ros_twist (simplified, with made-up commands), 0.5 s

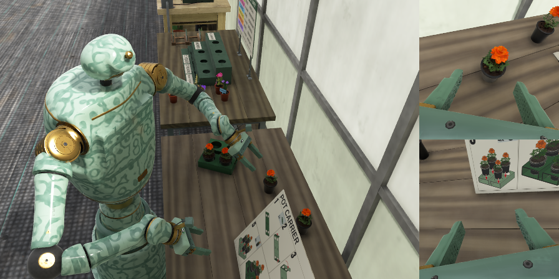R 477 -130 905, 53 54 -65, 71 -70 0, 74. L 499 293 927, 77 3 -64, 2 -100 -1, 74. Base. Camera 809 -752 1919, -35 69 -63, 89 45 1

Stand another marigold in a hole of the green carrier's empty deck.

right_twist: {linear: {x: 0.000, y: 0.000, z: 0.000}, angular: {x: 0.00, y: 0.00, z: 0.00}}
right_gripper: {position: 0.074}
left_twist: {linear: {x: 0.000, y: 0.000, z: 0.000}, angular: {x: 0.00, y: 0.00, z: 0.00}}
left_gripper: {position: 0.074}
cmd_vel: {linear: {x: 0.025, y: -0.016}, angular: {z: -0.021}}
